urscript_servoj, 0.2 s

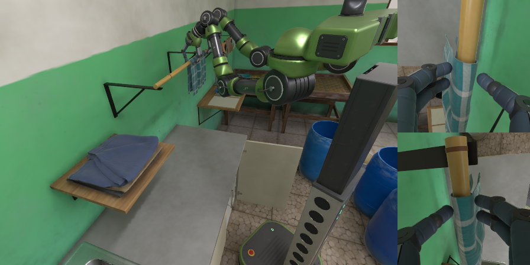R joints -10 79 53 16 -81 165, 835 -52 1538, 18 10 -98, -85 -49 -21, 29, tips 0 -22 145, 12 23 147, -12 24 146. L joints -16 66 83 -36 -103 -158, 733 125 1536, 19 11 -97, 84 49 22, 33, tips 0 26 145, 12 -23 146, -12 -25 146. Torso joints 843. Base. Camera -223 840 1838, 66 -51 -56, -64 -77 -5
servoj([-0.1712, 1.3714, 0.9179, 0.2761, -1.4164, 2.8779]) # right
rq_move(197) # right
set_thumb([0.000, -0.022, 0.145]) # right
set_index([0.012, 0.023, 0.147]) # right
set_middle([-0.012, 0.024, 0.146]) # right
servoj([-0.2796, 1.1489, 1.4553, -0.6338, -1.8038, -2.7543]) # left
rq_move(188) # left
set_thumb([0.000, 0.026, 0.145]) # left
set_index([0.012, -0.023, 0.146]) # left
set_middle([-0.012, -0.025, 0.146]) # left
set_torso([0.843])
set_base([0.000, 0.000, 0.0000])

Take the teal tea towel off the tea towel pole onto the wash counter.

rq_move(236) # right
set_thumb([0.000, -0.018, 0.145]) # right
set_index([0.012, 0.018, 0.147]) # right
set_middle([-0.012, 0.020, 0.146]) # right
rq_move(202) # left
set_thumb([0.000, 0.022, 0.145]) # left
set_index([0.012, -0.019, 0.146]) # left
set_middle([-0.012, -0.021, 0.146]) # left
set_base([0.000, 0.000, -0.0001])
